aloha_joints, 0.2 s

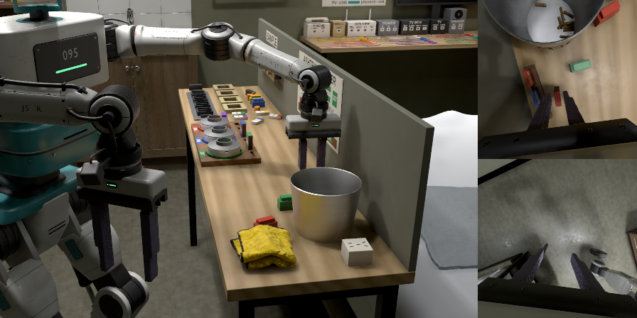R joints 104 47 -108 74 101 -85 -70, 549 -347 128, 0 0 -100, -100 -9 0, 70. L joints 92 24 -113 42 -72 77 -43, 630 290 45, 0 0 -100, -85 -53 0, 30. Torso joints 314. Base. Camera 1042 -943 606, -42 83 -36, 90 45 0
[1.612, 0.417, -1.967, 0.726, -1.255, 1.348, -0.743, 0.24, 1.812, 0.825, -1.880, 1.295, 1.763, -1.491, -1.220, 0.55, 0.314, 0.000, 0.000, 0.000]

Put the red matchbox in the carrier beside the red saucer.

[1.612, 0.417, -1.967, 0.727, -1.255, 1.349, -0.742, 0.08, 1.812, 0.825, -1.880, 1.295, 1.763, -1.491, -1.220, 0.55, 0.314, 0.000, 0.000, 0.000]
